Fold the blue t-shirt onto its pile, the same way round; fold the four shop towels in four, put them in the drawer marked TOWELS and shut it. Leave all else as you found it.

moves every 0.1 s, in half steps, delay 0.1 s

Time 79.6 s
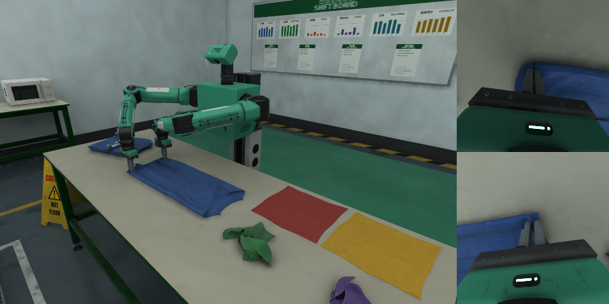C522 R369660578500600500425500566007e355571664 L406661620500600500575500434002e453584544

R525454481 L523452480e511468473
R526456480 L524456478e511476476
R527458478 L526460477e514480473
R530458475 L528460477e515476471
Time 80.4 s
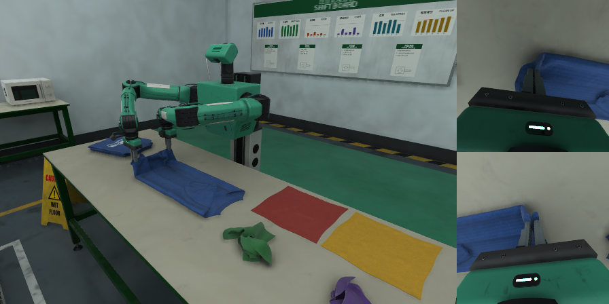C522 R380643569500600500425500566007e357563655 L416644610500600501575500434002e460573531

R518484486 L518484486
L511490493
R504496498
hold
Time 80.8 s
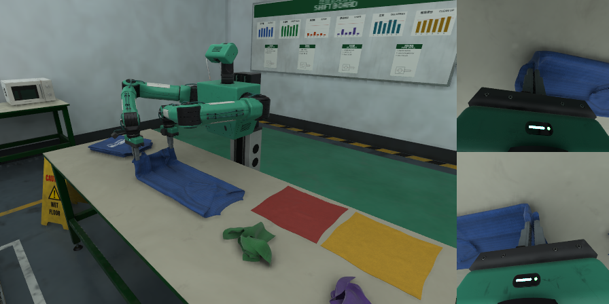C522 R382641567500600500425500566007e357562653 L418642608500600500575500434002e462572528

hold
hold
hold
R511486493 L511488493
R519474485 L519474485
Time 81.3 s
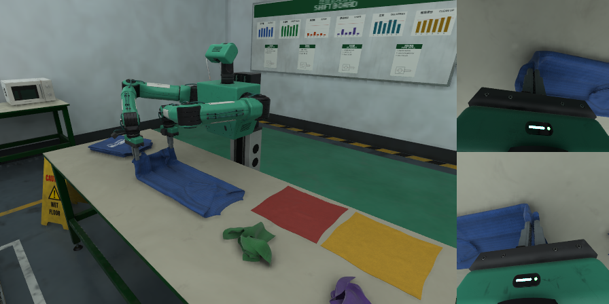C522 R383640567500600500425500566007e357562652 L419641608500600500575500434002e462571528

R532458475 L531460473
R540450468e513474467 L539452467
R543444465e515470464 L543446465498500499500
R543446465e517472462 L543446465
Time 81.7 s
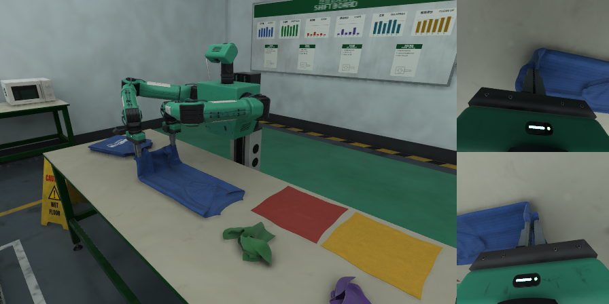C522 R390631560500600500425500566007e360556646 L426631601500600500575500434002e468566521

R541446464 L541446466
R541448464 L541448464e544468460
R544448463 L542450462e545470462
R547448463 L544450463e547472463
